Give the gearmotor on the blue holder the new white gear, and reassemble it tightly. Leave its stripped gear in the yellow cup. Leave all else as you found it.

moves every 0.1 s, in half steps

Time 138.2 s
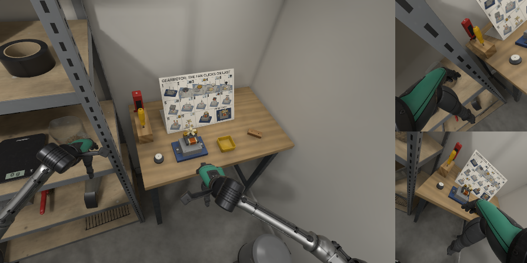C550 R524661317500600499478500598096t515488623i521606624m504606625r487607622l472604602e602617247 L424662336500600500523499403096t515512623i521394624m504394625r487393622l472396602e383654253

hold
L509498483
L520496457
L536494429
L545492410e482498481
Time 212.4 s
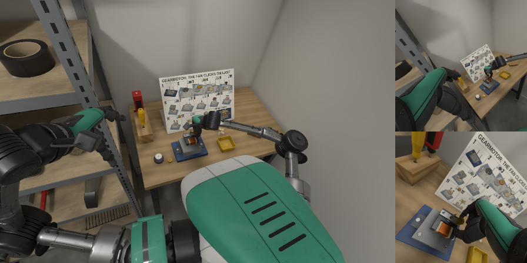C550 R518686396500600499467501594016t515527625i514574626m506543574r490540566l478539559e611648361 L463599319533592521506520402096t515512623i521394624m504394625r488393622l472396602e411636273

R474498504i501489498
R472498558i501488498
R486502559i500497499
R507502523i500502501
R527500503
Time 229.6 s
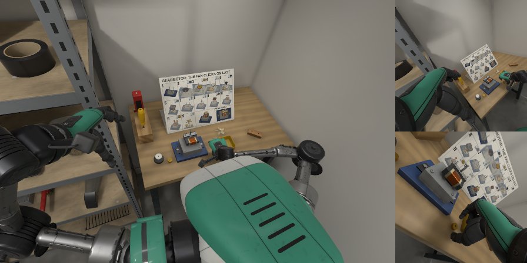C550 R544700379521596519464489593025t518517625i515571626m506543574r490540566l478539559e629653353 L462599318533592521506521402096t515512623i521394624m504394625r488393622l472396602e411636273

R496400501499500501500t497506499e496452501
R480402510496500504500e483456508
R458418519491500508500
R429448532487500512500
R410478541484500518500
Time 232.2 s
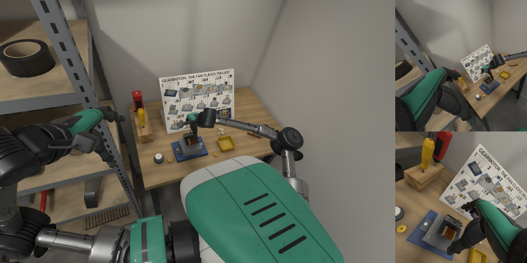C550 R513679393500600499466501594096t515488623i521604625m504606625r487607622l472603603e606646362 L462599318533592521506521402096t515512623i521394624m504394625r488393622l472396602e411636272

hold
hold
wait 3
R500522500t500510502i500496501m500496500r500495500l500497502
R499546501i500495501m500495500
R499558501t500508501i500496500m500495500l500497502
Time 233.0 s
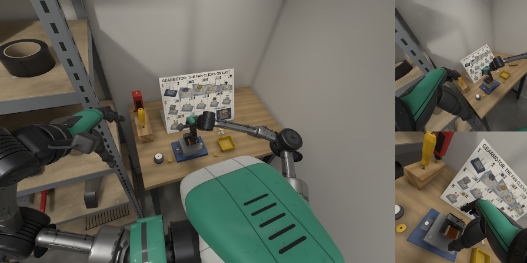C550 R513685393501600499465501594089t515496625i521597627m504602625r487602622l472602604e606648362 L462599318533592521506521402096t515512623i521394624m504394625r487393622l472396602e411636272

R499552501i500501499m500495500r500496500l500496502
R500542500m500495500r500496500
R501534499m500496500r500496500l500497501
R500518500t500504500i500506498m500499500
R500506500t500509501i500503499m500499500
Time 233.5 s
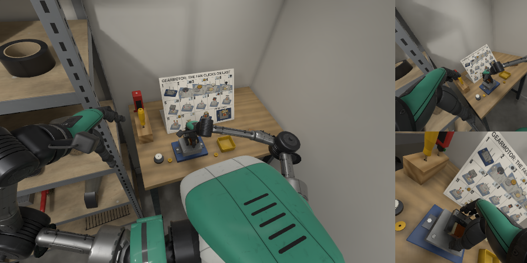C550 R513694393500600499465501594082t515499624i521596627m504597625r487598622l473594607e606653362 L462599318533592521506521402096t515512623i521394624m504394625r488393622l472396602e411636272

Rt500499500i500504498r500499500l500503499
Rt500497500
Rt500497500i501502498m500497500r500497500l500501500
Rt500506500i501497498m500491500r500491500l500494502
Rt500511500m500488500r500488500l500490503
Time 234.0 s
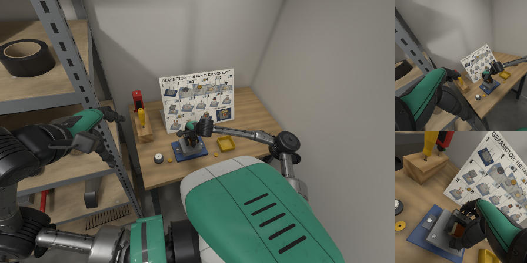C550 R513693393500600499465501594075t515502625i521593626m504591625r487592622l473592608e606653362 L462599318533592521506521402096t515512623i521394624m504394625r487393622l472396602e411636272

Rt500511500i500492499m500488500r500488500
Rt500510500i500489500m500495500r500495500l500493501
Rt500499500i500488500r500495500l500495500
Rt501514499i500495500m500496499r500498500l500498500
Rt502530495i499490499m500491498r500496500
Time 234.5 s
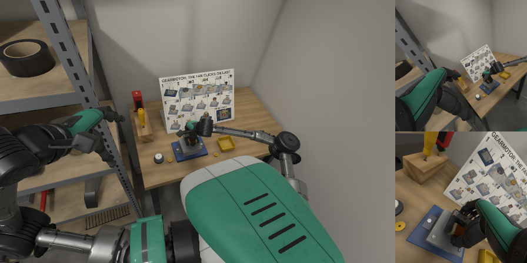C550 R513694393500600499465501594060t515509625i521584626m504584625r487584622l472583609e606653362 L462599318533592521506521402096t515512623i521394624m504394625r488393622l472396602e411636272

Rt503544489i499484499m500489498r500495499
Ri499483498m500489498r500494499
Rt502544488i500478497m500483497l500496500
Rt502543488i500477497
Rt502542488i500478497
Rt501537491i500482498m501486498r501494500
R500490500t500532493i500484498m501487498r501495500e503488500
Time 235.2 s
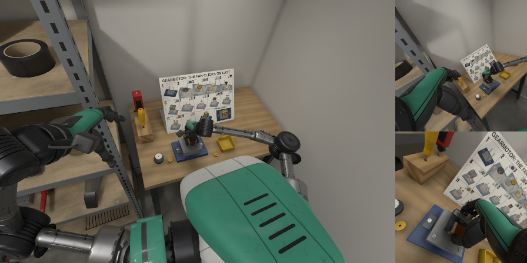C550 R513693393500600499465501594058t516511625i521584626m504584625r487584621l472580609e606653362 L462599318533592521506521402096t515512623i521394624m504394625r487393622l472396602e411636272

R500482500t500529494i500486498m501488498
R500474500t499526495i500488499m500489498r500496500
R500472500t499524496i500489499
R500466500t499523497i500490500m500490499
R501462499t499524496
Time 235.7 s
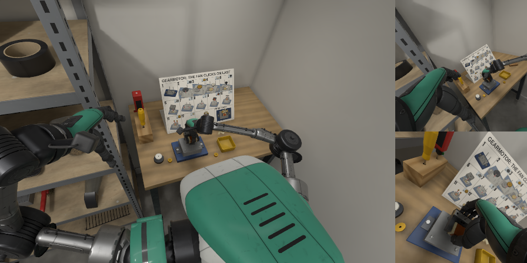C550 R513688393500600499466501594059t515510624i521584625m504584625r487584622l472580609e606650362 L462599318533592521506521402096t515512623i521394624m504394625r487393622l472396602e411636272

R501456499t499528495i500488499m501489498
R500452497t500535492i500484498m501487497r501495499
R499450499t501542489i499480497m500485497r501494499
R499456499t502543488i499479497m500484497
R500472500t502542489i499480497m500485497
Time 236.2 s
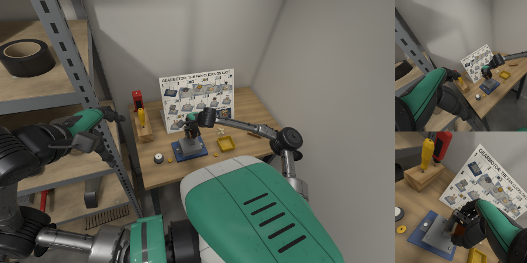C550 R512678393500600499465501594058t515511624i521583626m504583626r488584622l472580609e605646362 L462599318533592521506521402096t515512623i521394624m504394625r488393622l472396602e411636272

Rt501540490i500481498
Rt500535492i500484498m501487497
R501496499t500530494i500486499m501488498r500496500
Rt499526496i500489499m500490498
Rt499523496i500490499r500497500
Rt499522497i500491499
Rt499522497m501491498
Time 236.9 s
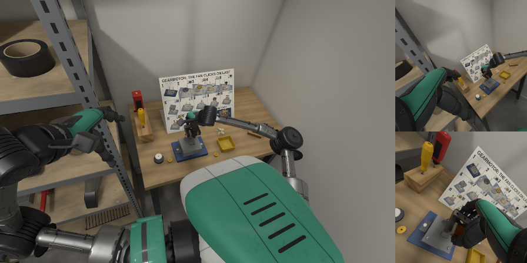C550 R513676393500600499466501594058t515510624i521584625m504584626r487584622l472580609e605645362 L462599318533592521506521402096t515512623i521394624m504394625r488393622l472396602e411636272

Rt500530495i500487499m501489498r501496499
Rt501537492i500483499m501487498r501495499
R504496502t502544488i499480497m500485497r500494499
R525496512i499479497m500484497
R550496528t502543488e543502491
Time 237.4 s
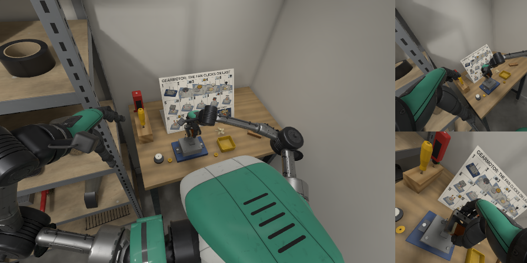C550 R514676394500600499466501594058t515511624i521584626m504584626r487584621l472580609e606646362 L462599318533592521506521402096t515512623i521394624m504394625r487393622l472396602e411636272

R574498543t502541489i500480497m500485497e563502483
R591496552t501537491i500483498m501486497e569502478
R599496556t500531494i500486499m501488498r501495500
R599496556500502500500t500526495i500488499m501489498r501496500
R597496555t499523496i500490499m500490498
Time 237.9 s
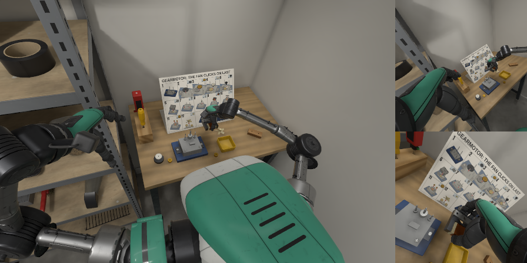C550 R537677407500600499466501594058t515511624i521584626m504584626r488584622l472580609e624648356 L463599318533592521506521402096t515512623i521394624m504394625r488393622l472396602e411636272

R597496555t499521497i500491499r500497500
R598498557500500497500t499523497i500490499e547500471
R599496556t500528495i500488499m500489498r500496500
R599494556t501535493i500485499m500487498r500495500
R595500554t502541490i500481498m500485497r500494499
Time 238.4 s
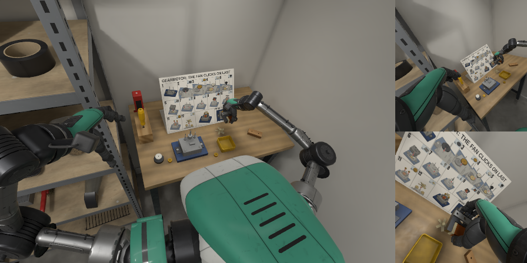C550 R562677422501600498466502594058t514510624i521583625m504584625r487584622l472580609e635649348 L463599318533592521506521402096t515512623i521394624m504394625r487393622l472396602e411636272

R587520551t503543489i499480498
R573548542i499480497
R544576525t502541489
R515594511t502538491i500482498e513524488
R500598500t501534492i500484498m501487497r501495500e507520493
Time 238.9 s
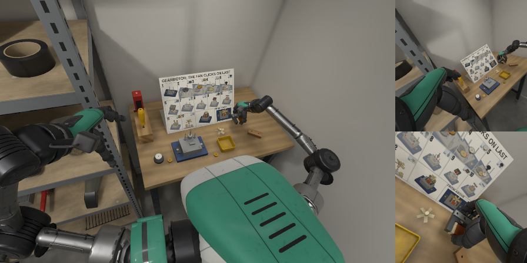C550 R578692431501600499466502594058t515511625i521584626m503584626r487584621l472580609e640654344 L463599318533592521506521402096t515512623i521394624m504394625r487393622l472396602e411636272

R497586497t500530494i500486499m501488498
R499560499t500527495i500488499m501489498r501496500
R500540497t500524496i500490499
R499526499t500523496m500490498r500497500
R499524499
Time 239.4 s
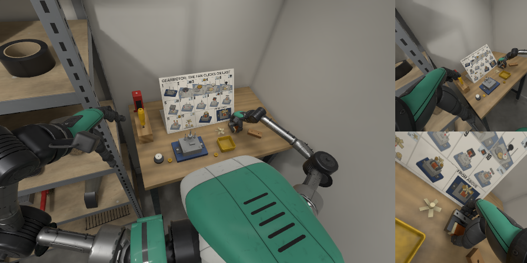C550 R578708430501600499466502594058t515510624i521584625m504584626r488584622l472580609e641658343 L463599318533592521506521402096t515512623i521394624m504394625r488393622l472396602e411636273

R499514499t500527495i500488499m500489498r500496500
Rt501533494i500485499m501487498
Rt501537492i500483498m501486497r500495499
Rt502538491i500482498
Rt501537492
Rt501536492i499483498
R500498500t500519498i500491500m500493499r500497500
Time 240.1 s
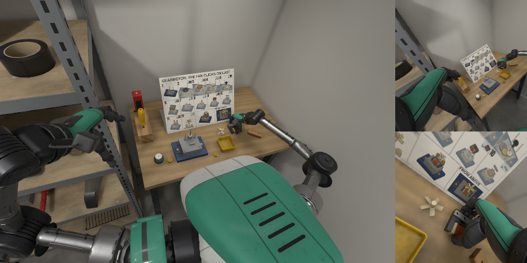C550 R577710430501600499466502594058t515511624i521584625m504584626r487584621l472580609e641659343 L463599318533592521506521402096t515512623i521394624m504394625r488393622l472396602e411636273

Rt500501500i500501500m500500501r500500501
Rt500499500m500501500r500501500l500501500
Rt500499500i500502500m500502500r500502500l500502500
Rt500499500i500502500m500502500r500503499l500503500
Rt500498500i500503500m500503500r500503500l500504500
Rt500491500i500508500m500508500r500508500l501509499
Rt500490500i500509500m500509500r500509500l501510498
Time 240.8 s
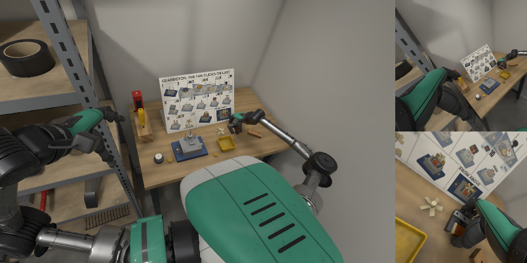C550 R577710430501600499466501594068t515506625i521589626m504589626r487589622l472586609e641659343 L462599318533592521506521402096t515512623i521394624m504394625r488393622l472396602e411636273

Rt500493500i500506500m500506500r500506500
Ri500501500l500504499
Rm500500499
Rl499502499
hold
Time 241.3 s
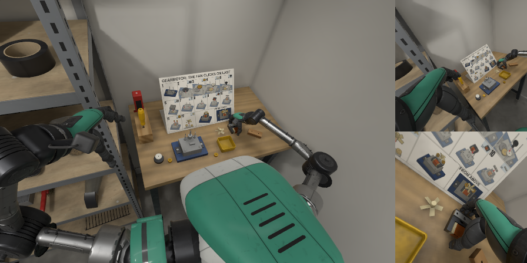C550 R577710430501600499466502594081t515498625i521594626m504595625r487595622l473594607e641659343 L462599318533592521506521402096t515512623i521394624m504394625r487393622l472396602e411636273

Rt500501500
hold
R500488500
R500468500
R500450500
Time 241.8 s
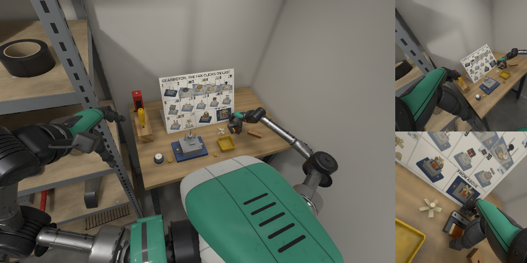C550 R577706431501600499466501594080t515499625i521594626m504595625r487595622l473592608e641658344 L463599318533592521506521402096t515512623i521394624m504394625r488393622l472396602e411636273

R499444499
R499434499
R500418500
R500404500
R499396499e491464508
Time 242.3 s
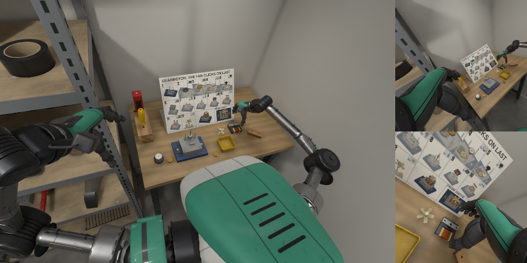C550 R577686431501600499466501594080t515499625i521594626m504595625r487595622l473592608e640654345 L463599318533592521506521402096t515512623i521394624m504394625r488393622l472396602e411636273

R499392499
R501390499
R501390499500500500500
R500390500
R492402485500502500500
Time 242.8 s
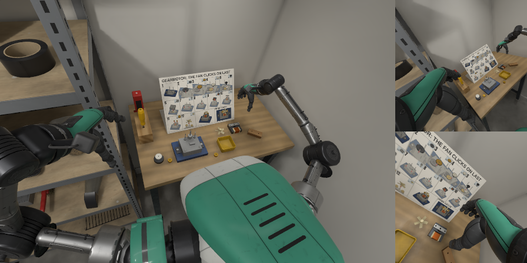C550 R577658430501600499467501594080t515499625i521594626m504595625r487595622l473592608e635644348 L463599318533592521506521402096t515512623i521394624m504394625r487393622l472396602e411636272

R479420459500508500500e493464498
R468446432500512500500e506474492 Le500500500
R459472413500516500500e515488487
R453498404500518500500e510496491
R449498406500518500500
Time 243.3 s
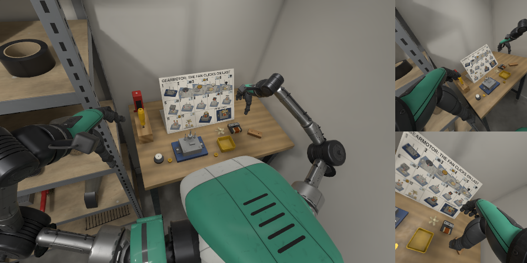C550 R567648411501600500479500598080t515499625i521594626m504595625r487595622l473592608e636639346 L462599318533592521506521402096t515512623i521394624m504394625r488393622l472396602e411636272

R449500403500516500500
R451504401500516500500
R451500401499518501500
R449500403499518501500
R449500406499518501500e471464510
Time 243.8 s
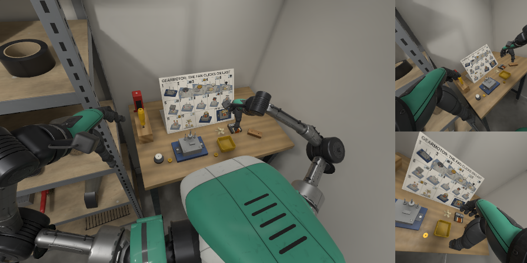C550 R554649386500600501494499600080t515499625i521594626m504595625r487595622l473592608e634636348 L463599318533592521506521402096t515512623i521394624m504394625r487393622l472396602e411636272

R451502407500516500500e472444502
R460500420499514499500e473436495
R470498441497510500500e479446492
R482500465497506500500e488464492
R492502485
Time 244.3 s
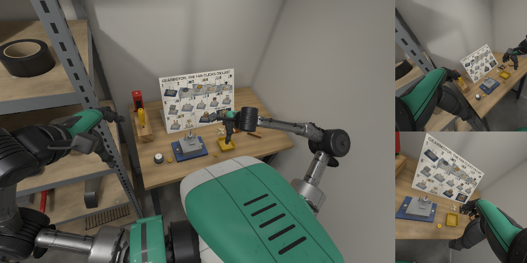C550 R546649371500600501504499600080t515499625i521594626m504595625r487595622l473592608e628623347 L462599318533592521506521402096t515512623i521394624m504394625r488393622l472396602e411636272

hold
hold
hold
B501500504
B503501514
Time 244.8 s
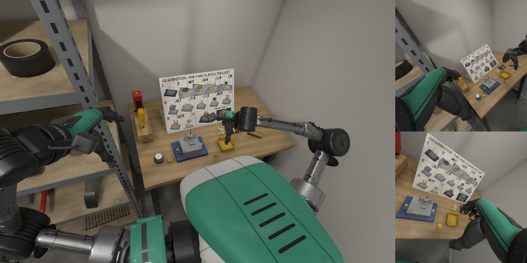C550 R545649371500600500503500600080t515499625i521594626m504595625r487595622l473592608e628623347 L462599317533592522506521402096t515512623i521394624m504394625r488393622l472396602e411636272

B506502530
B509503545
R496500501500500500500 B512504558
B514505567
B515505573
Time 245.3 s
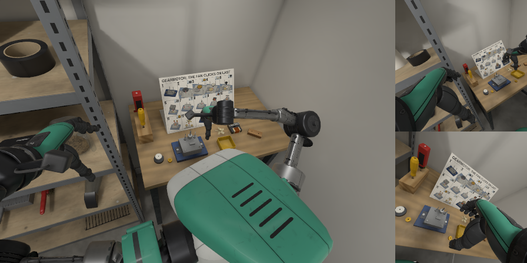C550 R522649375500600500484500599080t515499625i521594626m504595625r487595622l473592608e610623365 L450599307528592527525521405096t515512623i521394624m504394625r487393622l472396602e409636255

B515505574
B514505571
B513504564
B511503553
B508503540
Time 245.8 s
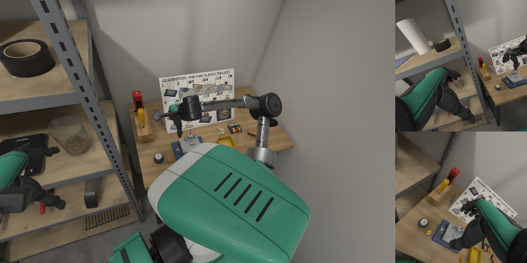C550 R493649374500600500462500593080t515499625i521594626m504595625r487595622l473592608e580623384 L439599291521592533545521413096t515512623i521394624m504394625r487393622l472396602e411636230

B504502523
hold
hold
hold
hold
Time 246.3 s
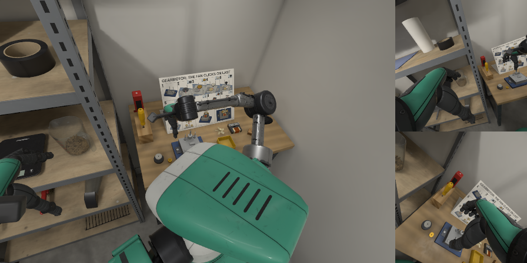C550 R490649373500600500460500592080t515499625i521594626m504595625r487595622l473592608e574623387 L438599289520592534547521414096t515512623i521394624m504394625r488393622l472396602e412636226

hold
hold
hold
hold
R485492519i500501500r501497500l500502499
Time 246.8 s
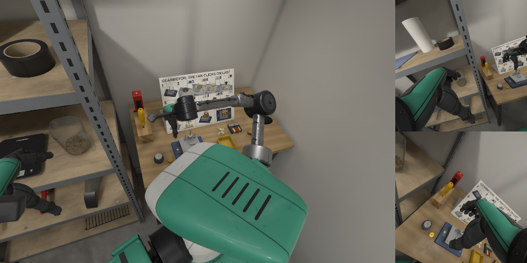C550 R490649374500600500460500592080t515499625i521594626m504595625r487595622l473592608e575623387 L438599289520592534547521414096t515512623i521394624m504394625r487393622l472396602e412636226

R467482538500502500500t501512501i499495501m500496500
R449474557t500501500i500499500m500497500r500498500
R440470565500502500500t501511500i500495500m500496500l499503499
R436470572500502500500t501525498i500486500m500492500e455486495
R434472573501504501500t500498499i500502499m500500501
